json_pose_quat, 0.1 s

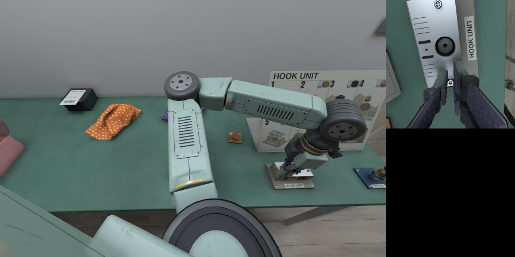R 550 -180 845, 0 0 -100, -97 -26 0, 7. Base. Head 22 50. Camera 227 29 1324, 60 24 -77, 37 -93 0
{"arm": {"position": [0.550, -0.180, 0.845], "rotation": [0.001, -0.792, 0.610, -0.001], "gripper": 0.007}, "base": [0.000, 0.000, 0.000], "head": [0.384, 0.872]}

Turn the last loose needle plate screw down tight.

{"arm": {"position": [0.546, -0.179, 0.845], "rotation": [0.000, -0.611, 0.792, -0.001], "gripper": 0.000}, "head": [0.383, 0.872]}
